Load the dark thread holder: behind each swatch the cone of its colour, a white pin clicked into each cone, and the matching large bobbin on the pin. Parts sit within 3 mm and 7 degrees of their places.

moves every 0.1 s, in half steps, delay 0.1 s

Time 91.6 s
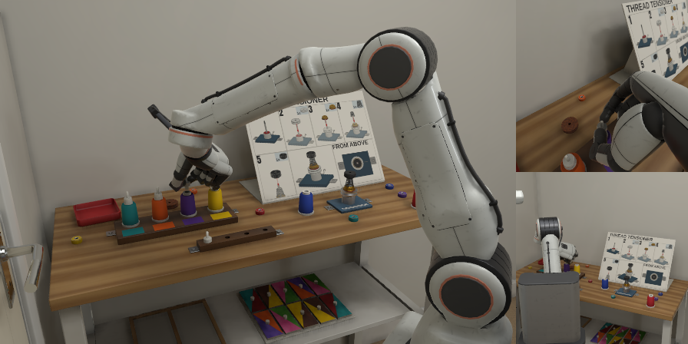C520 R450607515453582533558500582003t524549655i525583657m509564588r486561579l469560572e550521419

R503502497t501508497i501493497
R501508499t501509496i501492496
R501512499
R503512500
R504508499
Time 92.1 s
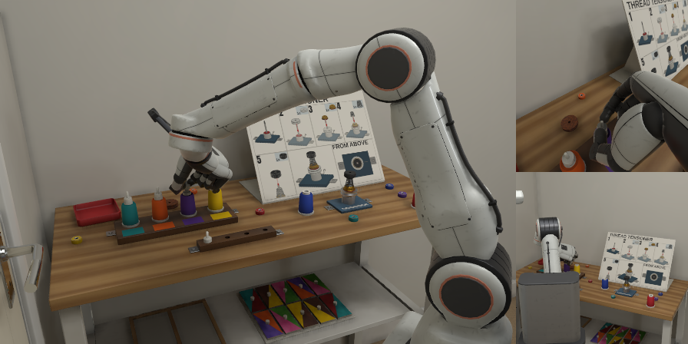C520 R450610514453582533557500582003t524549655i525583657m509564589r486561579l469560572e550522419

R504510499t502510496i502491496
R501514499t502512495i502489495
R501518499t501514494i502487494
R501520499t501515493i502486493
R500524500t501517492i503484492
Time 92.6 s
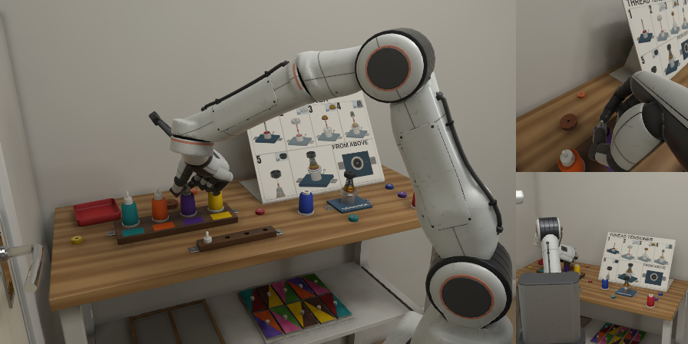C520 R450612514453582533557500582003t526549655i525583657m509564589r486561579l469560572e549522419

R501524501t501519491i503483491
hold
Rt501519492i504482491
R500508500
R500498500
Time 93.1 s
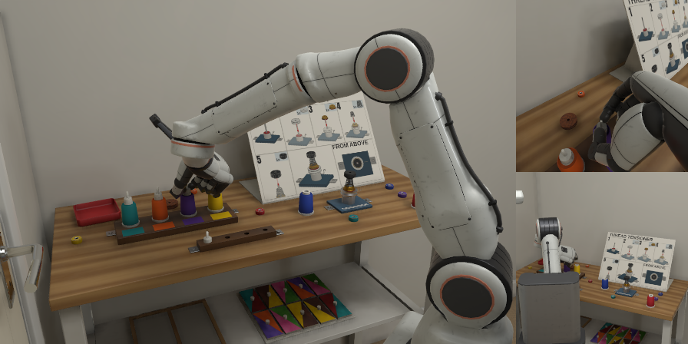C520 R450612514453582533558500582003t527549654i529583657m509564589r486561579l469560572e549522419

R500488500
R501482501
R501484501
hold
hold
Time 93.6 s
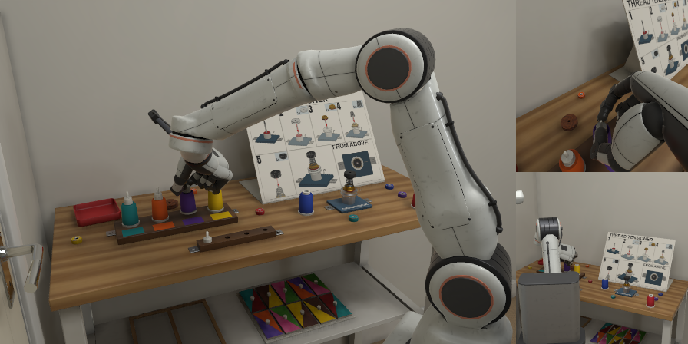C520 R450610514453582533558500582002t523550654i530582658m509564589r486561579l469560572e550522419

R503506500t504517492i499482488
R503514500t503513494i499485490
Rt501505498i501495498
Rt499501499i503500501
Rt499500499i502502501
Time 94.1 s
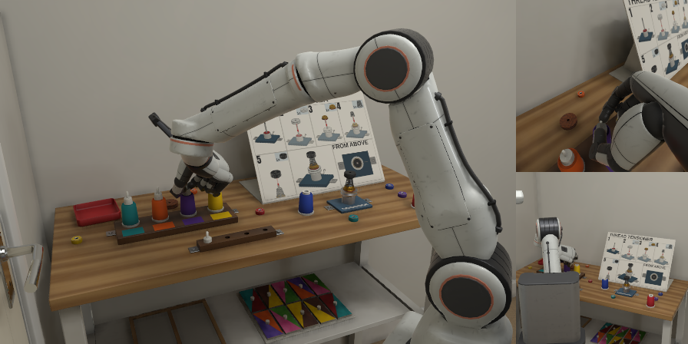C520 R450612514453582533558500582003t525549655i528583658m509564589r486561579l469560572e549522419

Rt499498499i501503500
Rt499498500i501503500
Rt499496500i501504500
Ri501503500
R503498500t500499500i499502499m500499505r500499502l500499502
